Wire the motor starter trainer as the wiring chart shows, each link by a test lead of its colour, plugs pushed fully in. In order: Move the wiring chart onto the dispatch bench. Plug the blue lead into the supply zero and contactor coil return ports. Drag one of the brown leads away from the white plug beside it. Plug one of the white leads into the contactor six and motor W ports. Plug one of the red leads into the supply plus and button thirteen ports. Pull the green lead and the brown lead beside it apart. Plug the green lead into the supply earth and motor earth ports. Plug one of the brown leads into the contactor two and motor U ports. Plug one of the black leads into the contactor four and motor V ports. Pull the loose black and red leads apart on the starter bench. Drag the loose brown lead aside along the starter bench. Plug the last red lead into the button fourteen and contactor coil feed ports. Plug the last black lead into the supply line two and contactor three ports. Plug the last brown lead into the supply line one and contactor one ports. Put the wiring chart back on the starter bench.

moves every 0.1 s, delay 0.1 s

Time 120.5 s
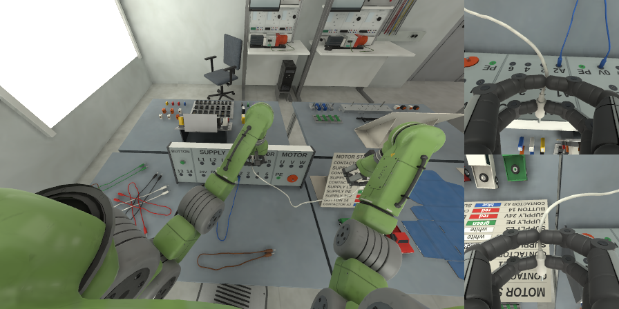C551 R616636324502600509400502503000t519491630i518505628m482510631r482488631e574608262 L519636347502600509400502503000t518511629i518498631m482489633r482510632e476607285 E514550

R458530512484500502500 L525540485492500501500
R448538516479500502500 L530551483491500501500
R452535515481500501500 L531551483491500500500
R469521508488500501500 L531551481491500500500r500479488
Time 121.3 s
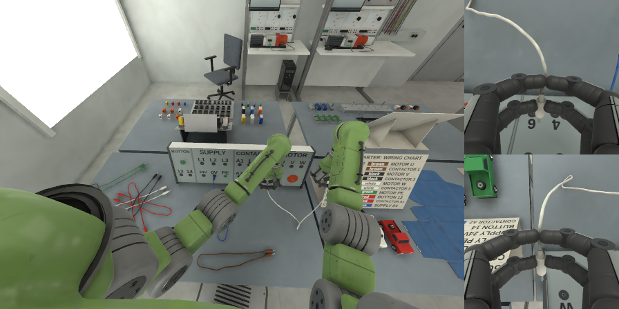C551 R595653329499598479400500503000t519491630i518505628m482510631r482488631e566603271 L540671335499599486400500503000t518511629i518498631m482489633r482510633e487618288 E514550

L506524518
L500512516
R498498500 Li500514490
hold
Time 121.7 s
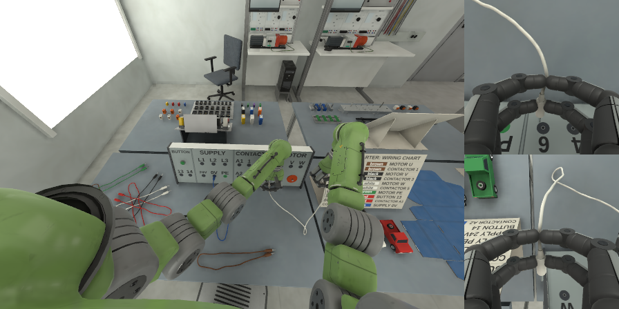C551 R595653330499598479400500503000t519491630i518505628m482510631r482488631e566602271 L544683340499598482400499503000t518511629i518498631m482489633r482510633e492618294 E514550

hold
hold
hold
L500499500
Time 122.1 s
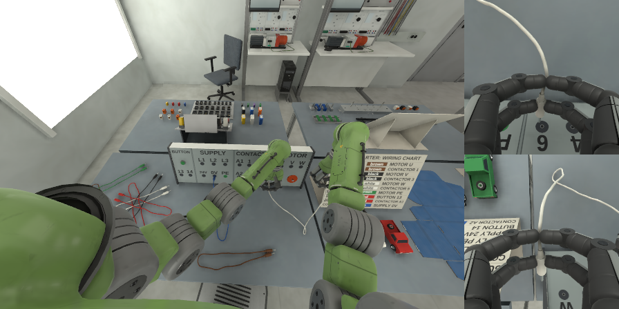C551 R595653330499598479400500503000t519491630i518505628m482510631r482488631e566602272 L544682340500599483400500503000t518511629i518498631m482489633r482510633e492619294 E514550

R500500500
L500499500
hold
hold
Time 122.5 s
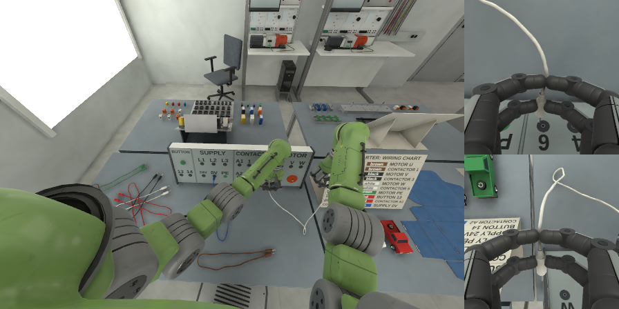C551 R595653330499598479400500503000t519491630i518505628m482510631r482488631e566602271 L544683340500599483400500503000t518511629i518498631m482489633r482510633e492618294 E514550

hold
R498499499 L498499499
L498500500
L497502504499498500500
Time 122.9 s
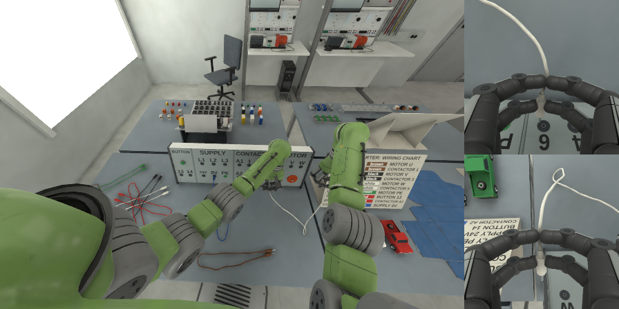C551 R595653330499598479400500503000t519491630i518505628m482510631r482488631e566602272 L544682341500599483400500503000t518511629i518498631m482489633r482510633e492618294 E514550

L496505507499496501500
L496506508500496501500
L497505507
L498504505
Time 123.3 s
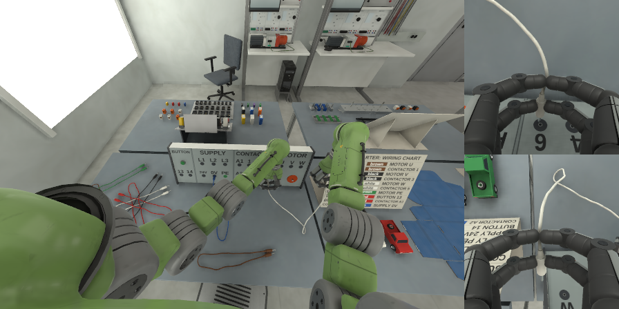C551 R595653330499598479400500503000t519491630i518505628m482510631r482488631e566602271 L544685343499598482400499499000t518511629i518498631m482489633r482510633e492617297 E514550

L498504504
L498503504
L498501505500499500500
L499500506
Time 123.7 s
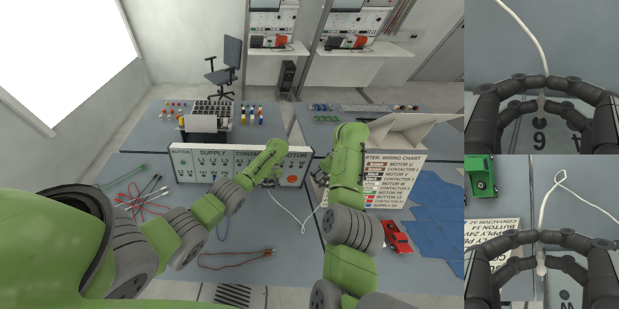C551 R595653330499598479400500503000t519491630i518505628m482510631r482488631e566602272 L543686346499598483400499498000t518511629i518498631m482489633r482510633e493617299 E514550

L499499508
L499500509
L498501508
L498502509
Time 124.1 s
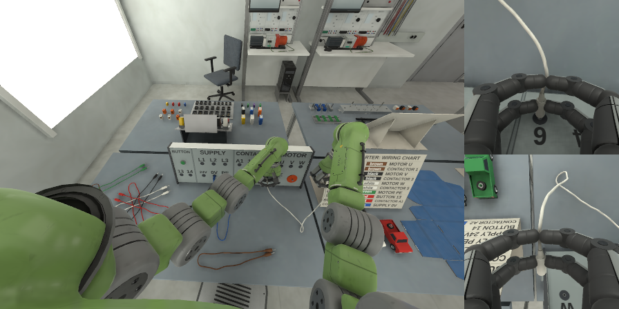C551 R595653330499598479400500503000t519491630i518505628m482510631r482488631e566602272 L544686348499598482400499498000t518511629i518498631m482489633r482510633e494615301 E514550

L499502509
L498501507
L498501507
hold
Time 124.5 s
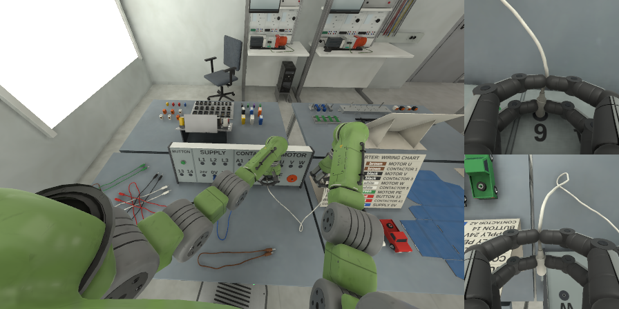C551 R595653331499598480400500503000t519491630i518505628m482510631r482488631e566603274 L544687351499598482400499498000t518511629i518498631m482489633r482510633e495614304 E514550

hold
L498500503t500493496i500511491m500519488r500481488
L498499499t500498498i500501495m500509493r500491493
L498499498t500504501i500489499m500498497r500503497
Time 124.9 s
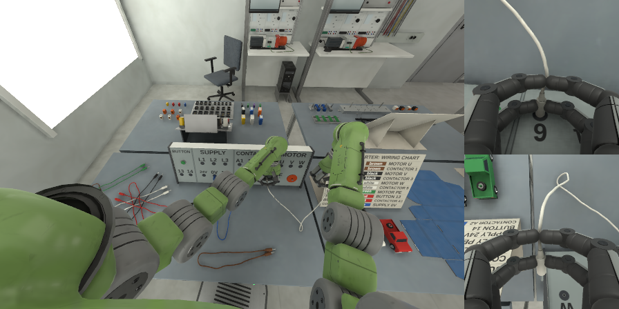C551 R595653331499598480400500503000t519491630i518505628m482510631r482488631e566603273 L544687350499599483400499498000t518511629i518497631m482489633r482510633e495614304 E514550

L498498499499501500500t500507501i500486500m500494497r500507498
L498493499i500486502m500493499r500507499
R497498498 L499486497500500500500i500493501
R492500501 L499478495m500498500r500502500
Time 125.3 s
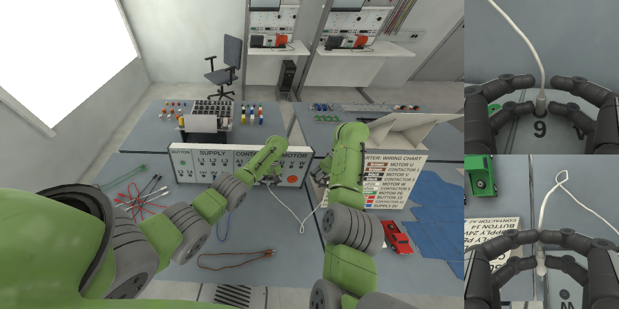C551 R595653329499598479400500503000t519491630i518505628m482510631r482488631e566602271 L543685348499598482400499498018t518517630i518483631m482483630r482517630e494614301 E514550

R484503508e496499508 L498472493e500496500
R476510519500501499500 L497465490m500501500
R473515528 L496460485
R481518529 L491459479499501500500
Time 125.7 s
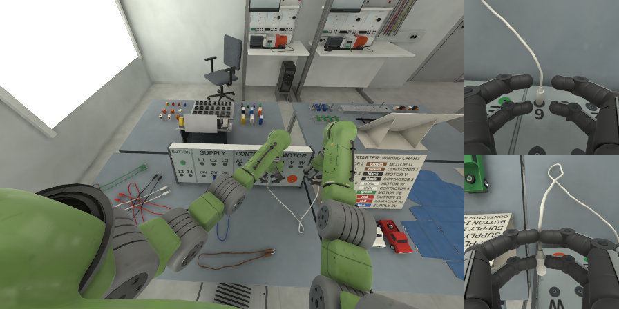C551 R588657336499598479400500504000t519491630i518505629m482510631r482488631e564603275 L543673346499599483400499498019t518518630i518482631m482482631r482518630e493613299 E514550

R491516526 L485460474499503500500
R497509515 L476464468499504500500
L472469466499505500500
L479481476
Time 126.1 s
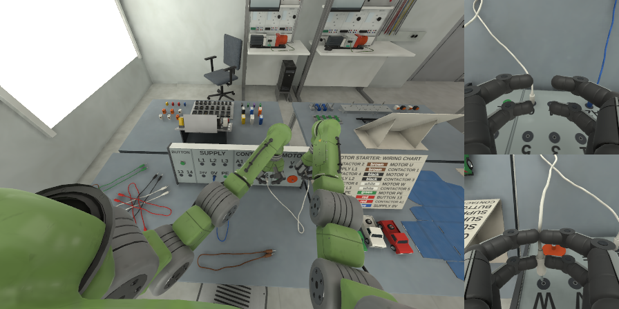C551 R585662344499598478400500504000t519491630i518505629m482510631r482488631e563606283 L536657334500599484400500502019t518518630i518482631m482483631r482518630e486610289 E514550

L491493490498502501500
hold
Le500485501
Le499487499
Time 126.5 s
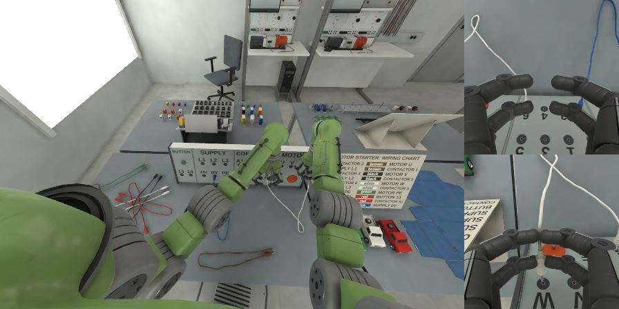C551 R585662345500598479400501504000t519491630i518505629m482510631r482488631e564606284 L533654332499598483400500505019t518518630i518482631m482483631r482518630e483607286 E514550

L499499499
Le498491499
Re500501502 Le499491500
hold
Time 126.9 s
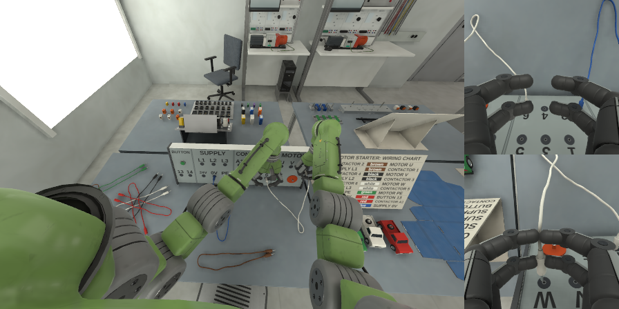C551 R585662344500598479400500504000t519491630i518505629m482510631r482488631e564606283 L533654331499598482400500505019t518518630i518482631m482483631r482518630e482605285 E514550

R499500499
hold
R499500500
R498502503500502500500
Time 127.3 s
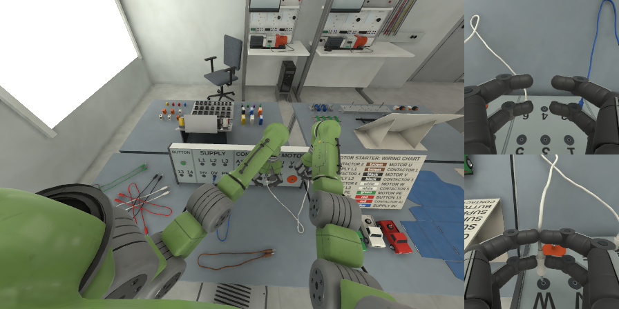C551 R585663344500598479400500504000t519491630i518505629m482510631r482488631e564607283 L533654331499598482400500505019t518518630i518482631m482483631r482518630e482604285 E514550

R496505506500503500500
R496506507
R498505505
R500503505
